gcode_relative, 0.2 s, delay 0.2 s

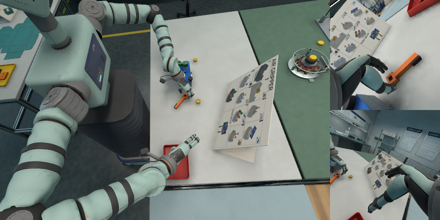R 387 -307 1086, 14 50 -85, 88 32 34, 81, tips 13 -10 103, 18 89 104, 3 90 105. L 423 30 897, -1 0 -100, -75 66 0, 43, tips 13 -12 104, 18 -67 105, 4 -67 106. Base. Camera 381 -484 1714, -8 46 -88, 99 -4 -12

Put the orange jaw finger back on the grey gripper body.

T2 G91 G1 X0.1 Y-0.1 Z-2.3 A0.0 B0.0 C0.0 S36.4
T2 M100 (thumb) -0.1 -3.9 0.0
T2 M100 (index) 0.0 3.5 0.0
T2 M100 (middle) 0.0 4.2 0.1
